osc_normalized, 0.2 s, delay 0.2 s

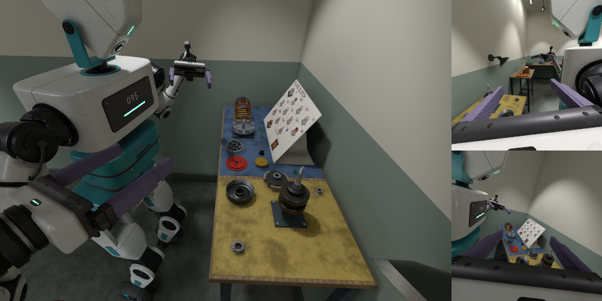R 329 -231 402, 23 97 -7, 97 -21 14, 128. L 222 242 371, 43 -90 -7, -89 -43 13, 128. Base. Camera 562 -469 649, -21 76 -61, 96 28 1

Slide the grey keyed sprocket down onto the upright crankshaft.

[-0.002, 0.004, -0.001, 0.001, 0.000, 0.011, -1.00, 0.000, 0.000, 0.000, 0.000, 0.000, 0.000, -1.00, 0.101, -0.005, -0.150]
